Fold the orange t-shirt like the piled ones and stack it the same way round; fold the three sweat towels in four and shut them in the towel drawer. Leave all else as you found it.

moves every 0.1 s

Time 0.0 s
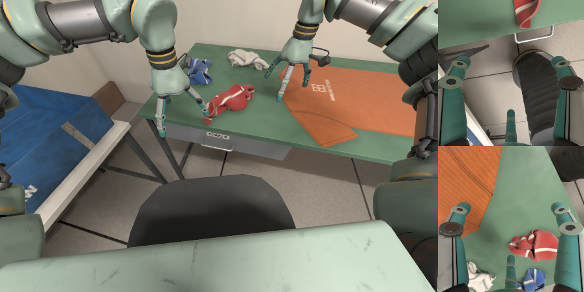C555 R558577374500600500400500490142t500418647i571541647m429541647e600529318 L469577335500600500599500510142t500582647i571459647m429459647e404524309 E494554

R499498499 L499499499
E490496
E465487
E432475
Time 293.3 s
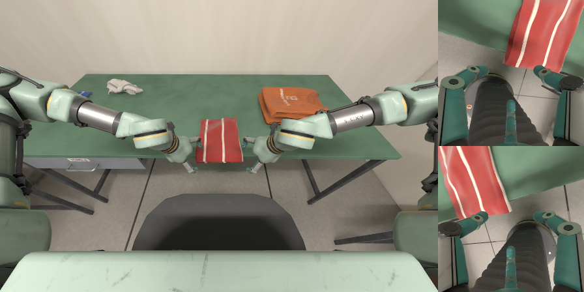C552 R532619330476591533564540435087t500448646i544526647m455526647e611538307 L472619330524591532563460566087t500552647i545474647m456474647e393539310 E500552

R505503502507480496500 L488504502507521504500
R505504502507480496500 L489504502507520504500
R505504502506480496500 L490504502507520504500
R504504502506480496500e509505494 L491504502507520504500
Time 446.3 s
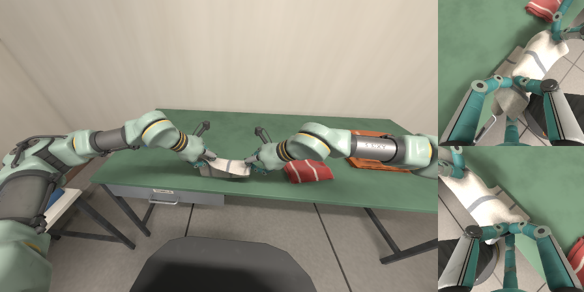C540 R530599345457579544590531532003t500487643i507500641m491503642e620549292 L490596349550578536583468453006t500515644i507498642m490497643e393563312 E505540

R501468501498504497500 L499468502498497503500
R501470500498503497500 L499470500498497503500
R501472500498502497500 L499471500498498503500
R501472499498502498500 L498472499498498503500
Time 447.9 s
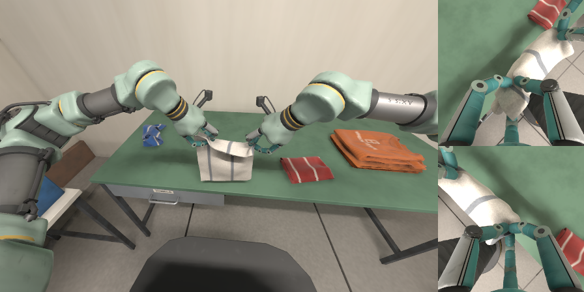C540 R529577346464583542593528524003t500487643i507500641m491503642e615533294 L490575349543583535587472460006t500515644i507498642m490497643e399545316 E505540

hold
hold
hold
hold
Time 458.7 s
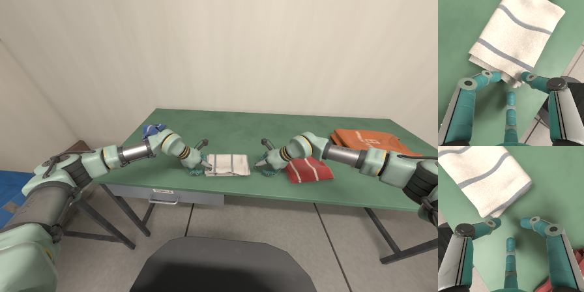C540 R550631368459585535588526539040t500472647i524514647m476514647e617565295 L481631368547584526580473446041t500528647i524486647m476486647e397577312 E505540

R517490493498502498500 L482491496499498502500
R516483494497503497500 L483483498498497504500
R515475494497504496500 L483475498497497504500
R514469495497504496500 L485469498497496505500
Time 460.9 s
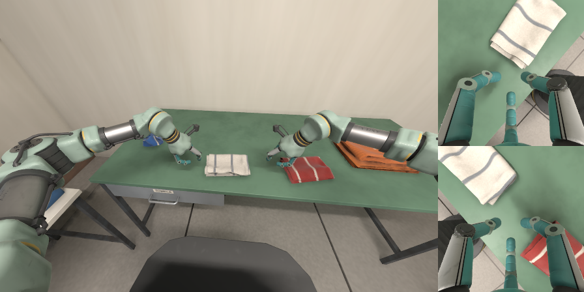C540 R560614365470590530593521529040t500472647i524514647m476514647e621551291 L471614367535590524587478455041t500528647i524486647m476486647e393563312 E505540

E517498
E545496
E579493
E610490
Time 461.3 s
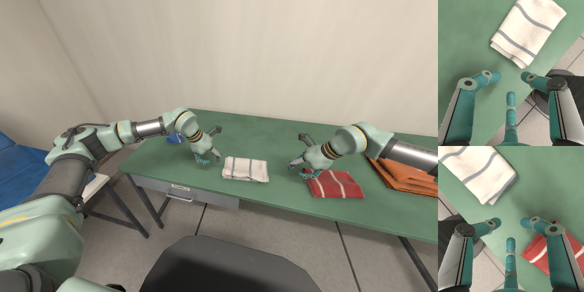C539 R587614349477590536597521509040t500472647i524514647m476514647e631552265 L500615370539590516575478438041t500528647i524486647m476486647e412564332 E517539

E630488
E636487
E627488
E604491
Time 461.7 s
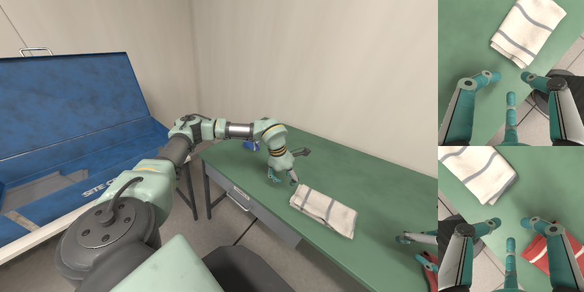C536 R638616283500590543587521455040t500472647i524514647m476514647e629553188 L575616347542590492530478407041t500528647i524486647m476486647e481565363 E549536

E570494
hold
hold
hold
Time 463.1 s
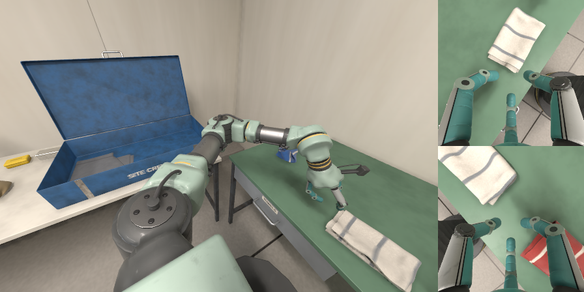C535 R645616257507590542577521440040t500472647i524514647m476514647e620553165 L593605325551584481498479402050t500533647i528484647m472484647e500563366 E560535

L488456475501509489500
L488454474501509489500
L487452473501510488500
L487451472501510488500
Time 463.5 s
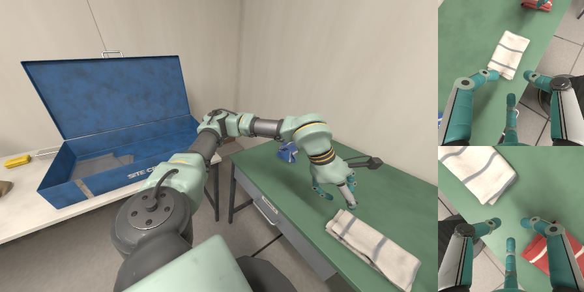C535 R645616257507590542577521440040t500472647i524514647m476514647e619553166 L589590316559577477486482403050t500533647i528484647m472484647e497559367 E560535

L487451472501510489500
L487451472501509489500
L487452473500509489500
L487454474500509489500
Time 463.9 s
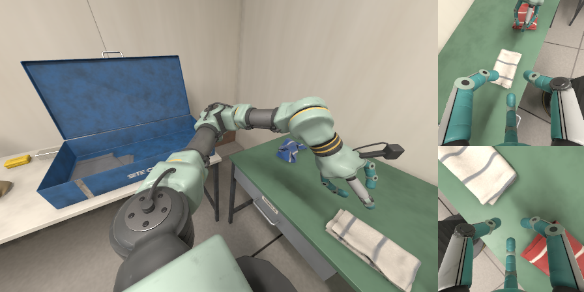C535 R645616257507590542577521440040t500472647i524514647m476514647e620553166 L586574308566570471473485405050t500533647i528484647m472484647e495554367 E560535

L488456475501510489500
L489459477501510488500
L490463478501510488500
L491467481501509488500
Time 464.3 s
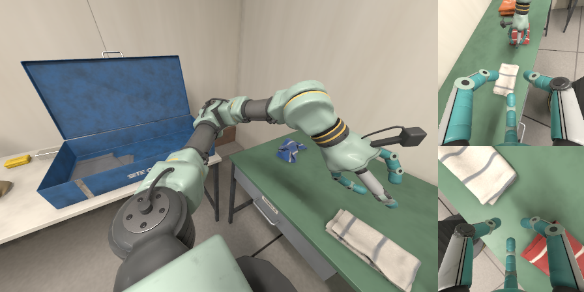C535 R645616257507590542577521440040t500472647i524514647m476514647e620553166 L583561300571561464462491408050t500533647i528484647m472484647e495550367 E560535

L492472484501509489500
L493477488501509489500
L495486492500507492500
hold
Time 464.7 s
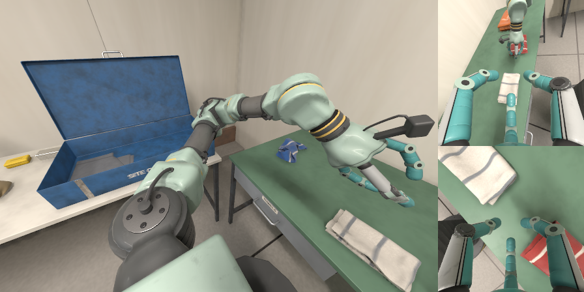C535 R645616257507590542577521440040t500472647i524514647m476514647e620553166 L581554296573554458453496412050t500533647i528484647m472484647e494550367 E560535

hold
L499498499
hold
hold
B501502501
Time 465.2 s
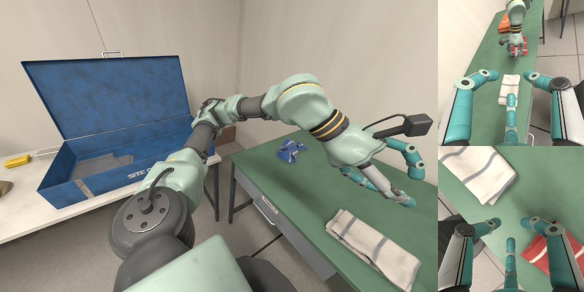C535 R645616257507590542577521440040t500472647i524514647m476514647e620553166 L581554296573553458452496412050t500533647i528484647m472484647e493550367 E560535

B505508506
B511516513
B517525520
B523534527
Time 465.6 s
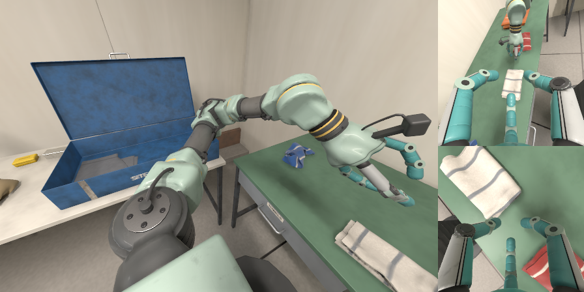C535 R646616258507590542577522441040t500472647i524514647m476514647e619554165 L581554297573553458452497412050t500533647i528484647m472484647e494551367 E560535

B527541532
B530546537
B533551541
B535555543
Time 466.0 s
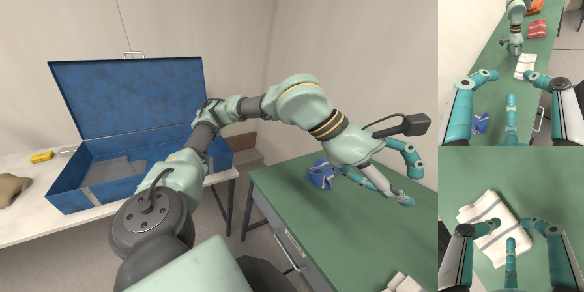C535 R645616257507590542577521440040t500472647i524514647m476514647e618553161 L581554296573553458452496412050t500533647i528484647m472484647e495551364 E560535

B536557544
B537557545
B536556545
B534553543
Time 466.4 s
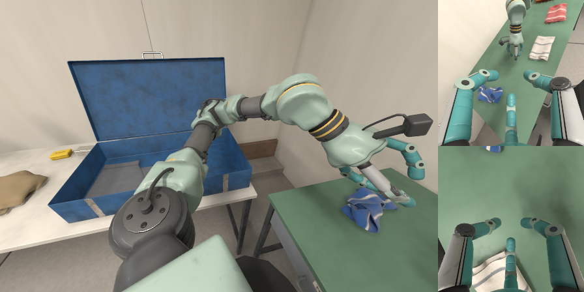C535 R645616257507591542577521440040t500472647i524514647m476514647e618553159 L581554296573553457452496412050t500533647i528484647m472484647e495550363 E560535

B532549539
B529544535
B525538530
B520531524
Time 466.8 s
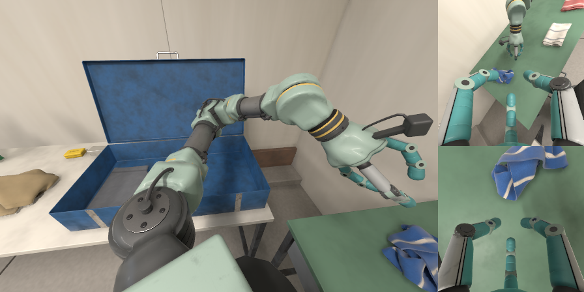C535 R645616256507591542577521440040t500472647i524514647m476514647e619553161 L581554296574553457452496412050t500533647i528484647m472484647e494550364 E560535

B515522518
B509513511
B504505504
hold
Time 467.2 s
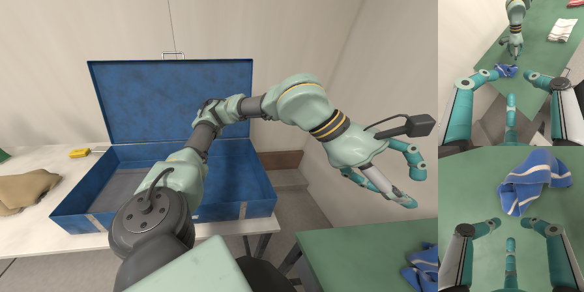C535 R645616256508591542577521440040t500472647i524514647m476514647e619553164 L581554295573553457452496412050t500533647i528484647m472484647e494550366 E560535

hold
hold
hold
hold
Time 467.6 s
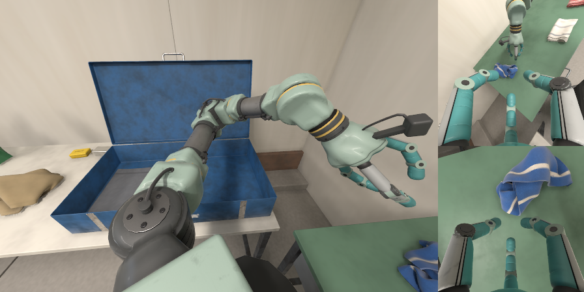C535 R646616257507590542577521440040t500472647i524514647m476514647e620553166 L581554296573553458452496412050t500533647i528484647m472484647e493550367 E560535

hold
hold
hold
hold
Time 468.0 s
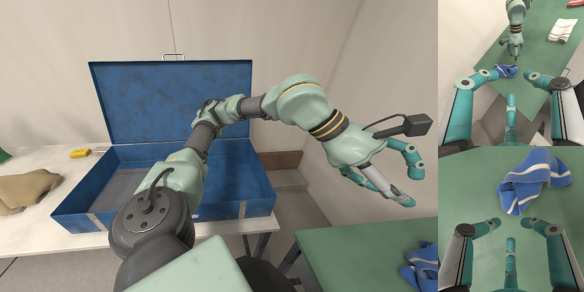C535 R645616257507590542577521440040t500472647i524514647m476514647e620553166 L581554296573553458452496412050t500533647i528484647m472484647e493550367 E560535

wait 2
E498500
E482502
E453505
E419509
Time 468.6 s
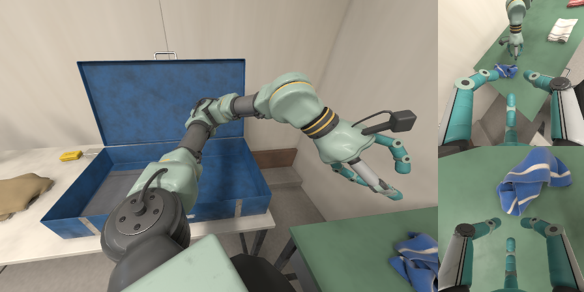C536 R643616267505590542581521446040t500472647i524514647m476514647e624553174 L576554301576553463458496409050t500533647i528484647m472484647e484550367 E556535

E389513
E368516
E359517
E365516
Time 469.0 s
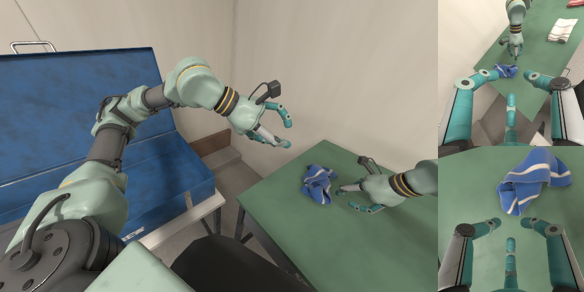C539 R605614334483590539597521493040t500472647i524514647m476514647e635552243 L530552331585553505509496400050t500533647i528484647m472484647e418549341 E526539

E383513
E413510
E449506
hold
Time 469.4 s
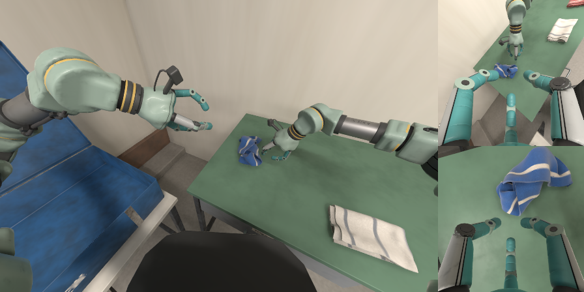C542 R553613369468590528591521534040t500472647i524514647m476514647e617551299 L486551335575553540549496413050t500533647i528484647m472484647e379548298 E502542

hold
hold
hold
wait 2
R497500499502503500500t500501500i499499500m502499500
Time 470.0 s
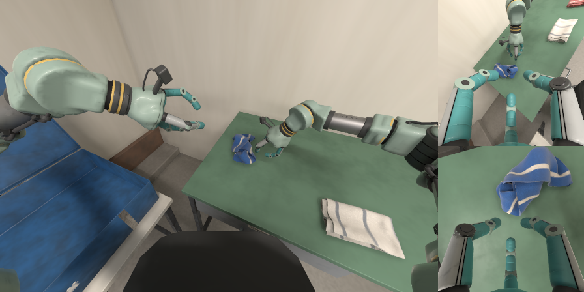C542 R549613370467590527590521537040t500472647i524514647m476514647e615551302 L483551334574553542552496415050t500533647i528484647m472484647e377548294 E500542

R493500500504507500500t500506498i493496497m507496497
R490501500505509499500t500501500i499500500m501500500
R487501501506510499500t500505499i493496498m507497498
R485502501506511499500t500499501i502501501m498501501
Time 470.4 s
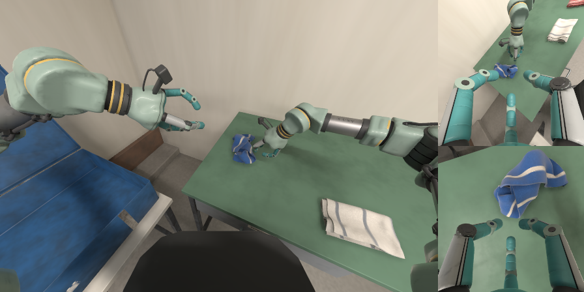C542 R546614371471589534593519530032t500475646i520512646m480512646e614551303 L483551334574553542552496415050t500533647i528484647m472484647e377548294 E500542

R484502502506511500500m498501501
R483502502506511500500
R482502502507510500500
R481502502507510500500
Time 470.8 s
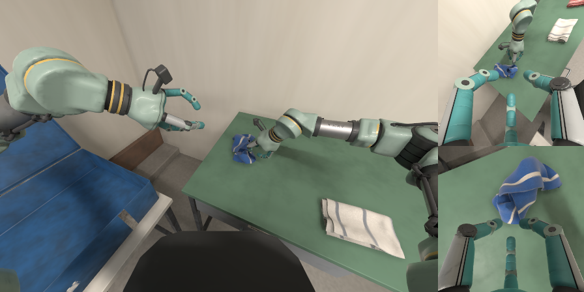C542 R541615372476587544597517520034t500475647i522513646m478513646e611552305 L483551334574553542552496415050t500533647i528484647m472484647e377548294 E500542

R480502503506511500500
R480503503506511500500
R480503503506511500500
R481504502506511499500
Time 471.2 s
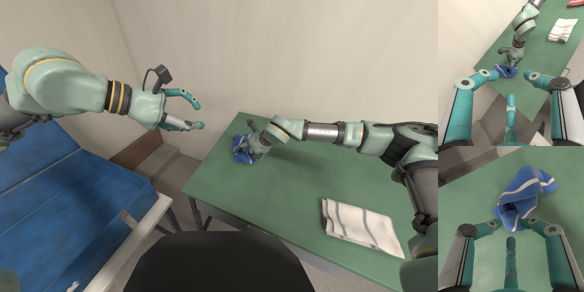C542 R535616374482583552598516509035t500474647i522513646m478513647e606554309 L483551334574553542552496415050t500533647i528484647m472484647e377548294 E500542

R482503502506510499500
R483503502506510499500
R484502502506511500500
R485502502506511500500
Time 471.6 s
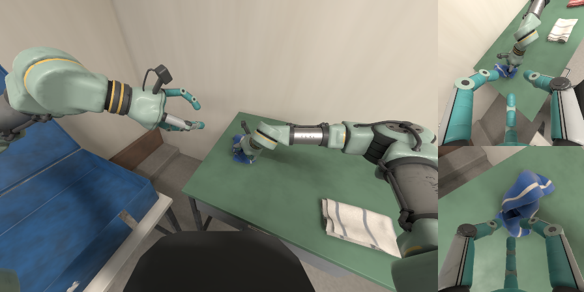C542 R529618375489580559599515498035t500474647i522513646m478513647e599555314 L483551334574553542552496415050t500533647i528484647m472484647e377548294 E500542

R487501501506511500500
R489501501507510499500
R491501500506510499500
R494500500505507500500
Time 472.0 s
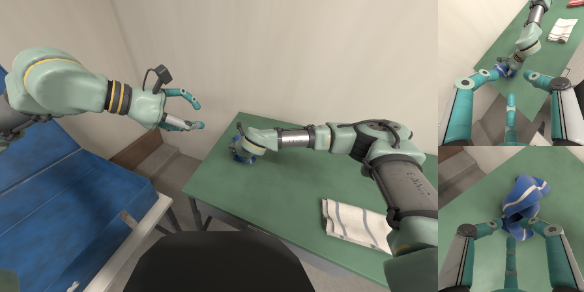C542 R525618376497576565598515487035t500474647i522513646m478513647e592557317 L483551334574553542552496415050t500533647i528484647m472484647e377548294 E500542

hold
R500498499501502500500
hold
hold
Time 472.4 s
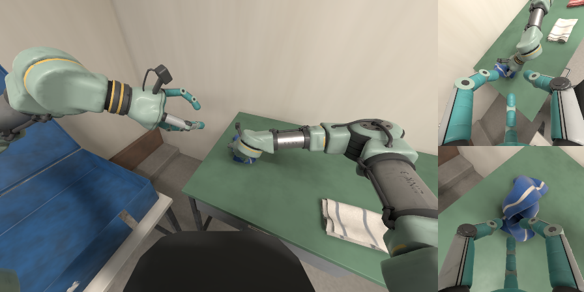C542 R525618376499574567598515484035t500474647i522513646m478513647e590557318 L483551334574553542552496415050t500533647i528484647m472484647e377548294 E500542

R501499499
hold
R500499499500499499500t500505500i497498500m503498500
R500501500501495496500m504498500
R500502502501491492500t500501500i499500500m501499500
